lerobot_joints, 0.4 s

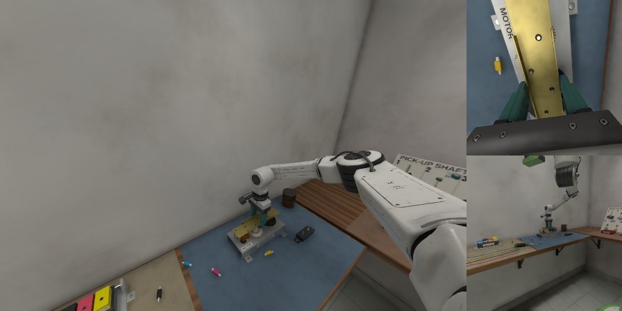R joints 83 88 -117 68 -81 64 -84, 707 -421 982, 0 0 -100, 92 -38 0, 51. Torso joints 571. Base. Camera 493 117 1531, 51 -78 -37, -84 -55 0
{"j1.pos": 82.7, "j2.pos": 88.0, "j3.pos": -116.7, "j4.pos": 67.8, "j5.pos": -81.1, "j6.pos": 64.4, "j7.pos": -83.9, "grip.pos": 54, "t1.pos": 571.4, "forward.pos": 0.0, "left.pos": 0.0, "turn_left.pos": 0.0}

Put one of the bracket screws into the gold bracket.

{"j1.pos": 82.8, "j2.pos": 88.6, "j3.pos": -116.4, "j4.pos": 68.3, "j5.pos": -80.8, "j6.pos": 64.9, "j7.pos": -83.8, "grip.pos": 68, "t1.pos": 571.4, "forward.pos": 0.0, "left.pos": 0.0, "turn_left.pos": 0.0}
